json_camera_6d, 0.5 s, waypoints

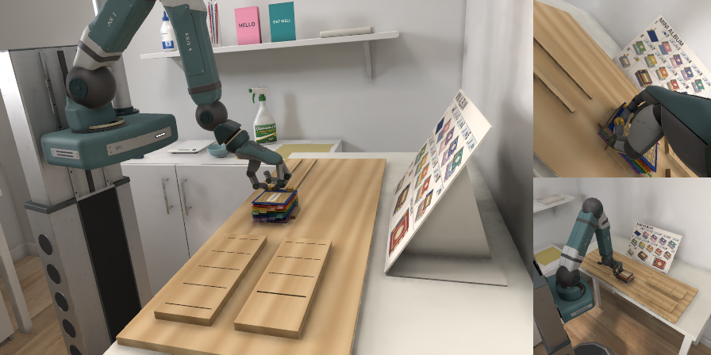R 12 34 1040, 14 95 29, 97 -7 -23, 7, tips 19 32 106, 18 62 108, 7 45 69. Base. Camera 414, -9 -95 -31
{"arm": {"position": [0.012, 0.034, 1.040], "rotation": [0.196, -0.318, 0.928, 0.970, -0.074, -0.230], "gripper": 0.007, "thumb": [0.019, 0.032, 0.106], "index": [0.018, 0.062, 0.108], "middle": [0.007, 0.045, 0.069]}, "base": [0.000, 0.000, 0.000]}

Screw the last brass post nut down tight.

{"arm": {"position": [0.013, 0.034, 1.039], "rotation": [0.197, -0.316, 0.928, 0.970, -0.073, -0.231], "gripper": 0.004, "thumb": [0.006, 0.034, 0.106], "index": [0.029, 0.059, 0.107], "middle": [0.007, 0.045, 0.068]}, "base": [0.000, 0.000, 0.000]}
